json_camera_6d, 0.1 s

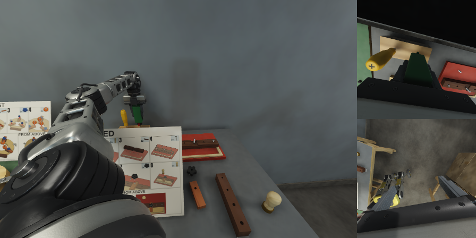R 476 167 -217, 0 88 48, 62 38 -69, 110. L -240 -27 706, 0 88 48, 100 -4 7, 42. Base. Head 52 29. Camera 484, 0 -88 -48
{"right": {"position": [0.476, 0.167, -0.217], "rotation": [0.783, -0.300, 0.545, 0.622, 0.378, -0.686], "gripper": 0.110}, "left": {"position": [-0.240, -0.027, 0.706], "rotation": [-0.079, -0.481, 0.873, 0.997, -0.037, 0.070], "gripper": 0.042}, "base": [0.000, 0.000, 0.000], "head": [0.900, 0.503]}

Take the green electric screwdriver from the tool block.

{"right": {"position": [0.476, 0.167, -0.217], "rotation": [0.783, -0.300, 0.545, 0.622, 0.378, -0.686], "gripper": 0.110}, "left": {"position": [-0.240, -0.032, 0.703], "rotation": [-0.080, -0.481, 0.873, 0.997, -0.038, 0.070], "gripper": 0.032}, "base": [0.000, 0.000, 0.000], "head": [0.900, 0.503]}
